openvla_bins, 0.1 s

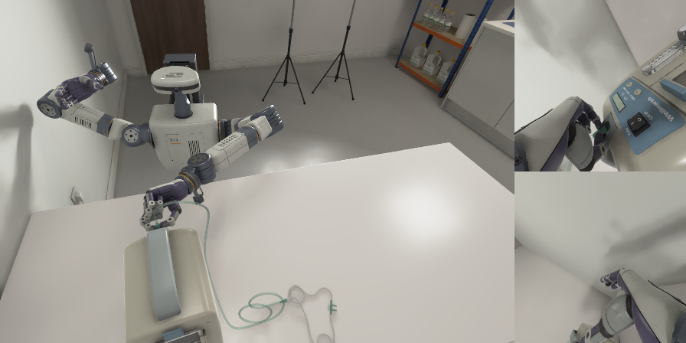R -550 -248 884, 58 46 -68, -81 37 -44, 96, tips 15 -12 123, 21 106 124, 4 106 125, -13 107 122, -28 104 102. L -239 140 678, 13 68 -73, 99 -6 12, 0, tips 13 -36 106, 19 -53 110, 7 -45 62, -10 -43 56, -22 -42 51. Camera 1628, 3 -73 -69

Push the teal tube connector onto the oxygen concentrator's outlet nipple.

128 128 128 128 128 128 255 128 128 128 128 128 128 128 128 128 128 128 128 128 128 128 128 125 127 128 128 128 0 128 128 128 128 128 128 128 128 128 128 128 128 128 128 128
